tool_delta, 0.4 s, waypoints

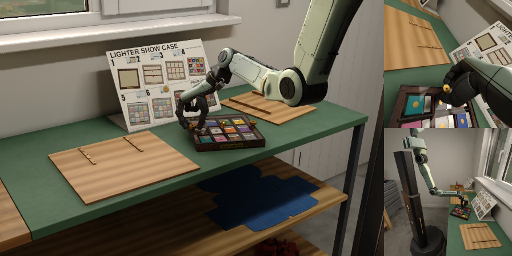R 7 578 1368, 1 100 1, -95 0 30, 27, tips 19 33 149, 31 79 150, 9 79 150, -13 49 79. Base. Camera 629, 0 40 92, 100 -1 0

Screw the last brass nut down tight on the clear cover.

R498501500500501430500t500500500i500500500m500500500r500500500 B500500500
